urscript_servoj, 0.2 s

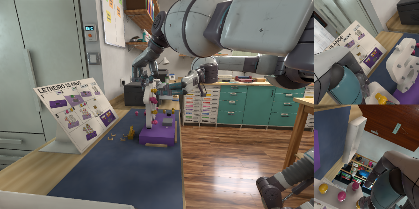R joints 125 36 -98 125 6 -51 8, 745 90 237, 98 0 -21, 0 100 0, 13, tips 21 35 154, 23 82 155, 9 54 93. L joints 129 40 -84 98 76 -69 36, 820 72 249, 1 0 -100, -91 42 -1, 0, tips 30 -55 100, 25 -62 154, 8 -55 93. Torso joints 390. Base. Camera 683 716 354, 12 -96 -27, -99 -13 0
servoj([2.1853, 0.6296, -1.7185, 2.1852, 0.1115, -0.8820, 0.1437]) # right
rq_move(227) # right
set_thumb([0.021, 0.035, 0.154]) # right
set_index([0.023, 0.082, 0.155]) # right
set_middle([0.009, 0.054, 0.093]) # right
servoj([2.2469, 0.6995, -1.4688, 1.7082, 1.3282, -1.2047, 0.6299]) # left
rq_move(255) # left
set_thumb([0.030, -0.055, 0.100]) # left
set_index([0.025, -0.062, 0.154]) # left
set_middle([0.008, -0.055, 0.093]) # left
set_torso([0.390])
set_base([0.000, 0.000, 0.0000])

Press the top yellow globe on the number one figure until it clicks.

servoj([2.1749, 0.6369, -1.7153, 2.2144, 0.1038, -0.8947, 0.1435]) # right
rq_move(232) # right
set_thumb([0.022, 0.037, 0.153]) # right
servoj([2.2446, 0.7000, -1.4693, 1.7098, 1.3299, -1.2035, 0.6291]) # left
set_index([0.027, -0.052, 0.151]) # left
set_base([0.000, 0.000, 0.0001])
